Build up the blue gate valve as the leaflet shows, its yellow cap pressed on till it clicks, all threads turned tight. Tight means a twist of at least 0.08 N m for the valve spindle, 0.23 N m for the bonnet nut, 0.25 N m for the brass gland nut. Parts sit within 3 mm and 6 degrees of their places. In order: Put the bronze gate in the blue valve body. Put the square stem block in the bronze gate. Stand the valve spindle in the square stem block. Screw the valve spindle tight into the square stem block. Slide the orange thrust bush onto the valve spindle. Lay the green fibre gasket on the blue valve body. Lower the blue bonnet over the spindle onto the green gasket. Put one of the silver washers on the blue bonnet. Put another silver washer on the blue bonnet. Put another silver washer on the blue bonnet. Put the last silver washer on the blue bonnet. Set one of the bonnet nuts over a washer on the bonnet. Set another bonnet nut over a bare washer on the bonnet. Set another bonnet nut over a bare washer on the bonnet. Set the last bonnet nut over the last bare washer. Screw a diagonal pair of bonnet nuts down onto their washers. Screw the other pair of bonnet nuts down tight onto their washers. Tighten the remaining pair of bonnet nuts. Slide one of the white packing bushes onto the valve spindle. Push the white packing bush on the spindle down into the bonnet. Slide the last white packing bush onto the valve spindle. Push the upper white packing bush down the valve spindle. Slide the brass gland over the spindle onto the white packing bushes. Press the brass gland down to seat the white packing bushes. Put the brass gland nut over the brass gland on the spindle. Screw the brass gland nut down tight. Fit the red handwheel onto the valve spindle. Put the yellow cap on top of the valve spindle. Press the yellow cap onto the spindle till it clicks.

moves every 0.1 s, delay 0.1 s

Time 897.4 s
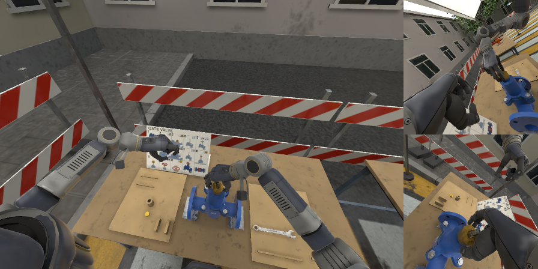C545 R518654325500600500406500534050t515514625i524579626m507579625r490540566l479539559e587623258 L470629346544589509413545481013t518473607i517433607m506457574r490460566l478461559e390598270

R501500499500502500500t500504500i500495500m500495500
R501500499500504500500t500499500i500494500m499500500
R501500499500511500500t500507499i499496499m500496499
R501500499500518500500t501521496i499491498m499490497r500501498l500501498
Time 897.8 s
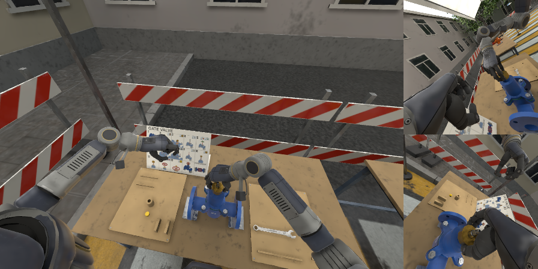C545 R518654325500600500407500537045t515516625i524575626m507576626r490540566l479539559e586623257 L470629346544589509413545481013t518473607i517433607m506457574r490460566l478461559e390598270

R501499499500513500500t503534490i498485496m500484494r500500497l501500497
Rt503535489i498483496m499483494r500500497l501500497
Rt504536489i498482496m500481494r500500497l501500498
Rr500500497l500500498
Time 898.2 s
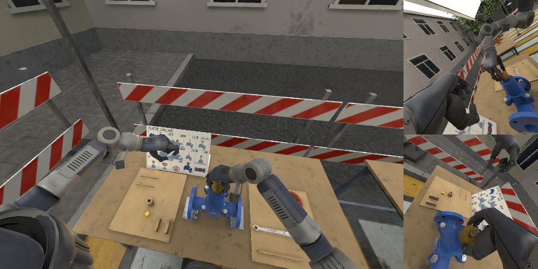C545 R518654325500600500415500552041t515519624i524574625m506576625r490540563l479539557e584626254 L470628346544589509413545481013t518473607i517433607m506457574r490460566l478461559e390598271

Rr500500497l500500498
R501499499r500500497l500500498
hold
Rt503536488r500501497l500501498
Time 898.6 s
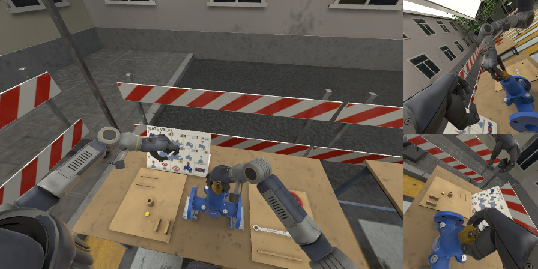C545 R518654325500600500415500552041t516519624i525573625m507575625r490540559l479539554e584626254 L470629346544589509413545481013t518473607i517433607m506457574r490460566l478461559e390598271

R501499499501502500500
R501499499501512500500
R501499499500520500500r499501499l500501499
R501499499500515500500
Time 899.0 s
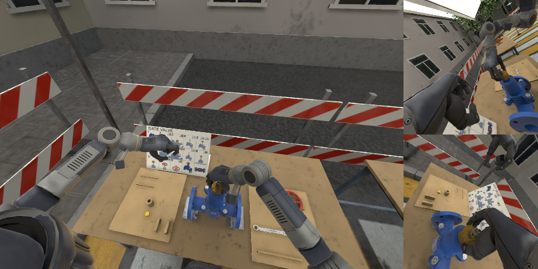C545 R518654325500600500422500562041t516519624i525574625m507575625r490541557l479540552e583627252 L470629346544589509413545481013t518473607i517433607m506457574r490460566l478461559e390598271

hold
Rr500502499l500501499
hold
hold
R501499499500512500500
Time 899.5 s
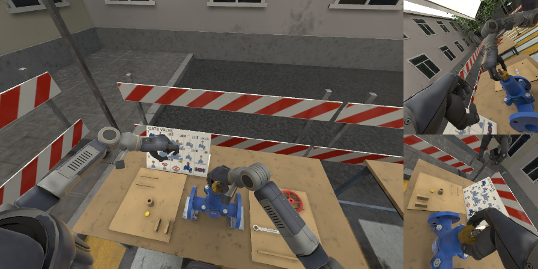C545 R518654325500600500428500569041t516519624i525574625m507575625r490543556l478542551e580629249 L470629346544589509413545481013t518473607i517433607m506457574r490460566l478461559e390598271

R501499499500522500500
R501499499500515500500
R501499499500505500500
hold
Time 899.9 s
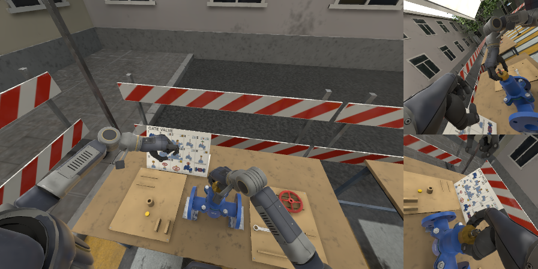C545 R518654325500600500443500582041t516519624i525574625m507575625r490543556l478542551e577631246 L470629346544589509413545481013t518473607i517433607m506457574r490460566l478461559e391598271

hold
hold
hold
R501500499500519500500e492503496
R501500499500538500500
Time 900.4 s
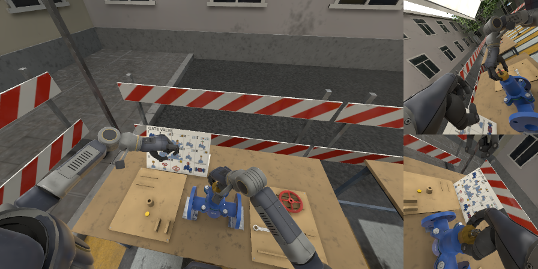C545 R518654325500600500444500583041t516519624i525574625m507575625r490543556l478542551e576631246 L470629346544589509413545481013t518473607i517433607m506457574r490460566l478461559e390598271

R500500499500544500500
R501500499500545500500
R501500500500545500500
R501500500500545499500e489490539
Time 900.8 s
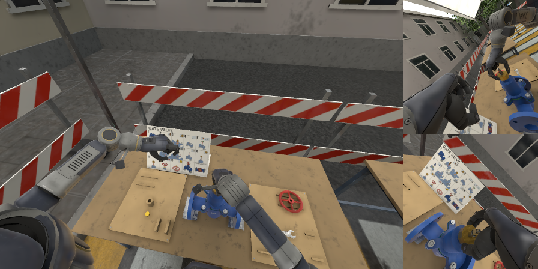C545 R518654325500600500503500600041t515519624i525574625m507576625r490543556l478542551e569632247 L470629346544589509413545481013t518473607i517433607m506457574r490460566l478461559e390598271

R502500500500545499500
R502499500500542500500
R501499499500527500500
hold
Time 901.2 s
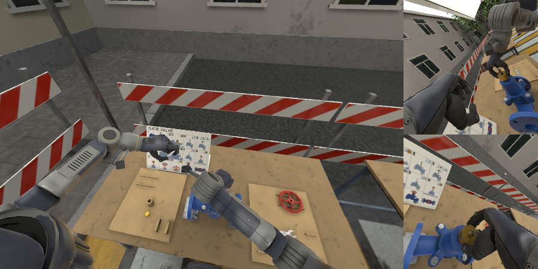C545 R518654325500600500564500577041t515519624i525574625m507575625r490543556l478542551e562628262 L470629346544589509413545481013t518473607i517433607m506457574r490460566l478461559e391598271

hold
hold
hold
hold
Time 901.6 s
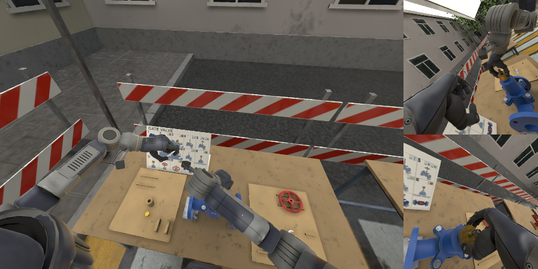C545 R518654325500600500570500571041t515519624i525574625m507576625r490543556l478542551e560627264 L470629346544589509413545481013t518473607i517433607m506457574r490460566l478461559e390598271

Rt502519496i498491498m499490497
R501499499500499500500t501500500i500499500m500499500
R501499499500498500500t500499500i500501500m500501500
R501500498500494500500t500498500i500503500m501503500
R501500498500476501500t500498500i500504500m500504500
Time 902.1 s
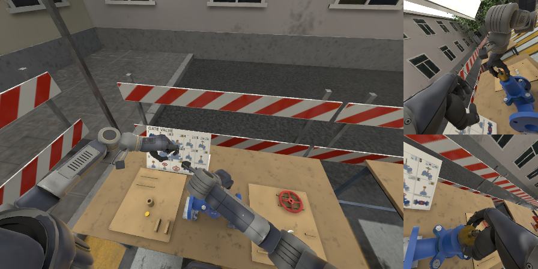C545 R518654325500600500568500573045t516516625i525575626m507577626r490543556l478542551e561627264 L470629346544589509413545481013t518473607i517433607m506457574r490460566l478461559e390598270

R501500498500458501500t500492500i500508500m500508500r500499502l500499501e524511468
R501499498500450500500t499493500i500506500m500505500r500497504l501497503
R501499498501449500500t499497500i499503500m500502500r500499505l500499504
R501499498501449501500r500499503l500500505e513504471
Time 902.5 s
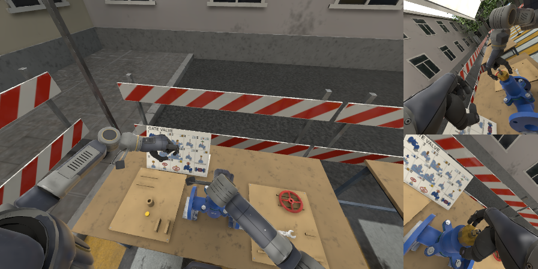C545 R518654325500600499512501599059t515509625i525582626m507584626r490541559l478540553e568631252 L470628346544589509413545481013t518473607i517433607m506457574r490460566l478461559e390598271

R500499498500448501500t500502500r500500502l501499504
R501500499500448500500r500500502l501499504
R501500499501449500500r500500502l501499503
R502500498500449500500m499499500r500500502
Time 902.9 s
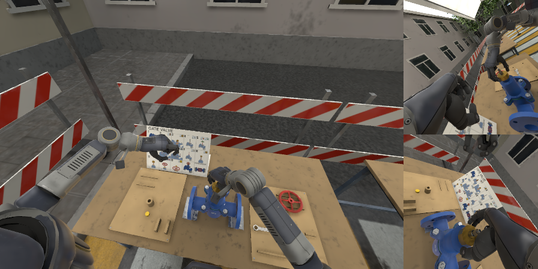C545 R518654325501600500438500579057t515511625i524582626m507583626r490541562l479539558e576631246 L470629346544589509413545481013t518473607i517433607m506457574r490460566l478461559e390598271

R502500498499452500500r500500502
R502499499500470501500r500500502e517482526
R501498499500490501500r500500502
hold
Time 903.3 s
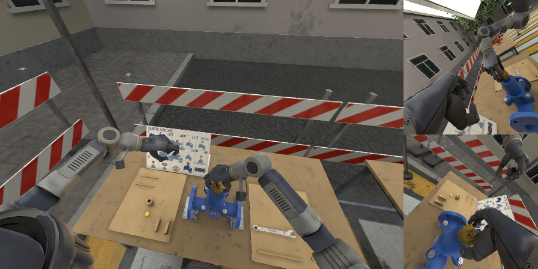C545 R518654325500600500406500534056t515511625i524582626m506582626r490541565l479539559e587623258 L470629346544589509413545481013t518473607i517433607m506457574r490460566l478461559e390598270

Rr500499501
R500500498500500500500
R501500499
hold
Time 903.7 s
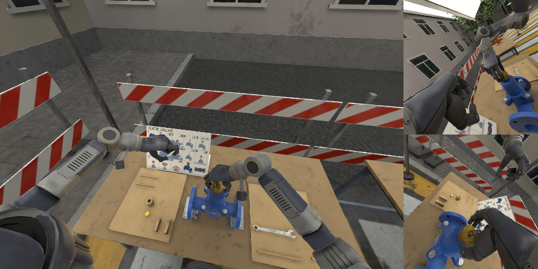C545 R518654325500600500406500534056t515511625i524582626m506582626r490540566l479539559e587622258 L470629346544589509413545481013t518473607i517433607m506457574r490460566l478461559e390598271

hold
Rt500504500i500496500m500495500
R500500499t500505500i500495500
R500500499500501500500i500495500m500495500
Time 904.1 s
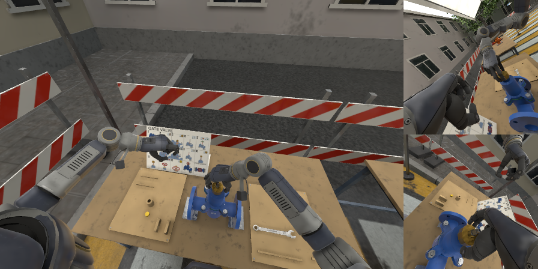C545 R518654325500600500406500534054t515512625i524581626m506581626r490540566l479539559e587622258 L470629346544589509413545481013t518473607i517433607m506457574r490460566l478461559e390598270

Rt500504500i500495500m500494500
R501500498500502500500t500504500i500495500
R501500498500504500500t500499500i500499500m500499500
R501499499500511500500t501513498i499494499m500493498r500500499l500500499
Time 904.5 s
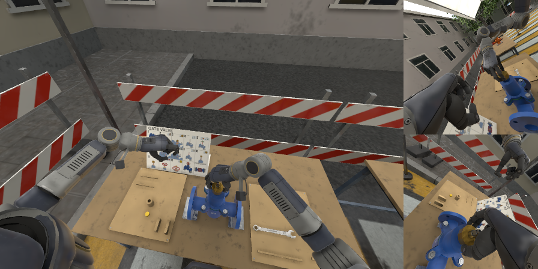C545 R518654325500600500407500536045t515516625i524576626m506576626r490540566l479539559e587623258 L470629346544589509413545481013t518473607i517433607m506457574r490460566l478461559e390598270

R501499499500517500500t503526494i499487498m500487496r500500497l500500497
R501499498500513500500t504536489i498482496m500482494l501500497
Rr500500497
Rt505536489i498480495m500480493r500500497l501501498
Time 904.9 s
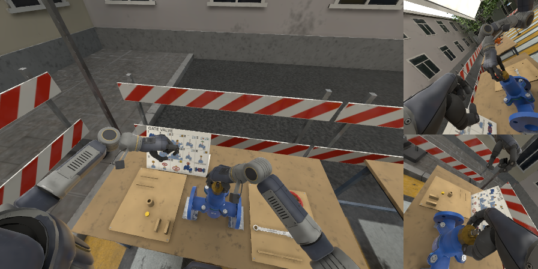C545 R518654325500600500415500553041t514519624i524575626m506575626r490540563l479539557e584625254 L470629346544589509413545481013t518473607i517433607m506457574r490460566l478461559e390598270

Rl501500498
Rr500500497l500500498
Rr500500497l500500498
hold
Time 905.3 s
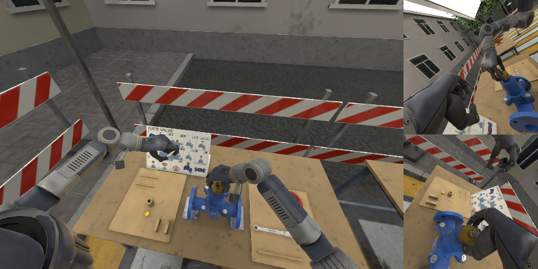C545 R518654325500600500415500553041t514518624i525574626m507575625r490540560l479539554e584625253 L470629346544589509413545481013t518473607i517433607m506457574r490460566l478461559e390598270

Rt506536488r500501498l500501498
R500499498500503500500
R500500498500520500500
R500500498500538500500i497480495r499501499l500501499
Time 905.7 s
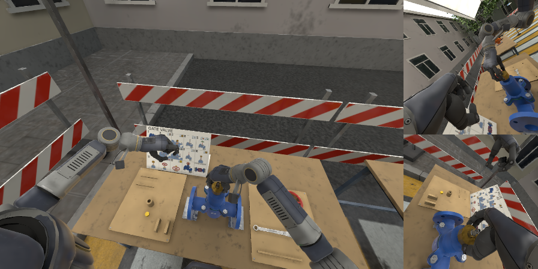C545 R518654325500600500418501558041t514518624i525574626m507574625r490541558l479540552e584626253 L470629346544589509413545481013t518473607i517433607m506457574r490460566l478461559e390598270

R500500498500545500500
R499500498500547500500
R499500499500547499500r500501499l500501499
R500500499500547499500e488499517
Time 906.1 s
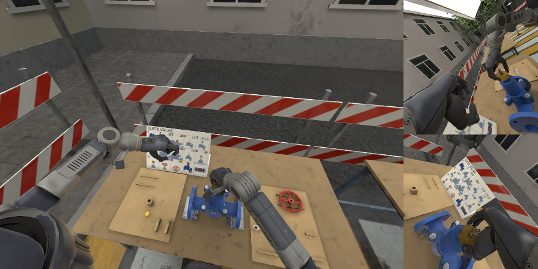C545 R518654325500600499473501596041t514518624i525574626m507575625r490541557l478541551e573632244 L470629346544589509413545481013t518473607i517433607m506457574r490460566l478461559e390598271

R500500499500547500500
R500500499501548500500
R500500499501548499500t507536489r500501500
R500500500500544499500
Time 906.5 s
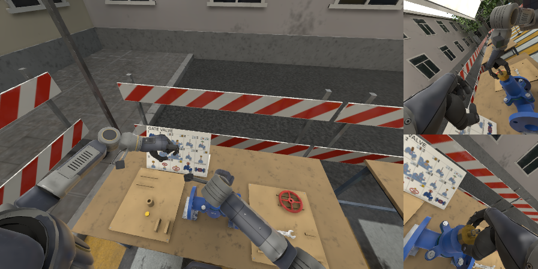C545 R518654325500600500543500590041t515518624i525574626m507574625r490542556l478542551e567631254 L470629346544589509413545481013t518473607i517433607m506457574r490460566l478461559e390598271

R500499500500527500500e486491525
hold
R500499500500502500500
hold
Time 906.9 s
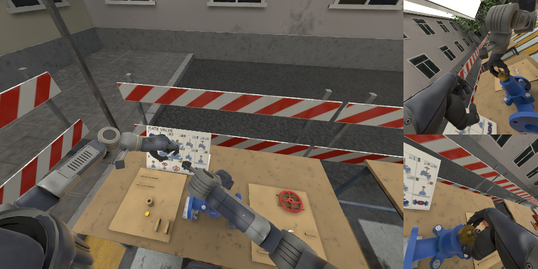C545 R518654325500600500570500571041t516518624i525574626m507574625r490543556l478542551e561627264 L470628346544589509413545481013t518473607i517433607m506457574r490460566l478461559e390597271

hold
R499499500500499500500t504528493i498485497m499486496
R499499500500498500500t501510499i499495499m500495499
R500499500501497500500t500499500i500501500m500501500
R500500499501493500500t500498500i500502500m501502500
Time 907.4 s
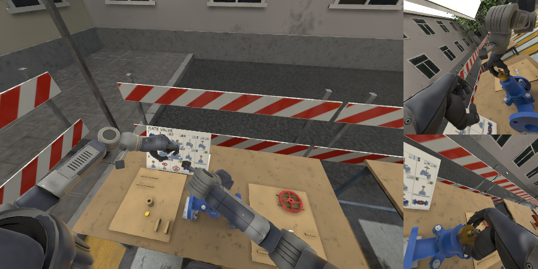C545 R518654325500600499570500571042t516517625i524575626m506574626r490543556l478542551e561627264 L470628346544589509413545481013t518473607i517433607m506457574r490460566l478461559e390597271

R499500499500476500500t500498500i500503500m501503500
R500500499499458500500t500497500i500504500m500504500
R501500498500450500500t500493500i500506500m500508500r500499502l500498503
R501499497500448501500t500496500m499505500r500498506e517508462
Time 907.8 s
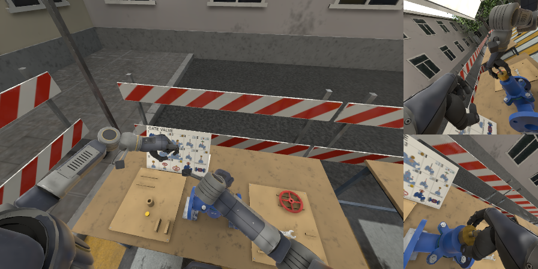C545 R518654325501600499540501592049t516514625i524578626m507578626r490543556l478542551e566630256 L470628346545589509413545481013t518473607i517433607m506457574r490460566l478461559e391597270

R501499497500448501500m500502500r500499504l501498506
R501499499501448501500i499500500r500499503l501500504e519498489
R501500499501448500500t500501500r500500502l500500502
R502500499500448500500l500500502
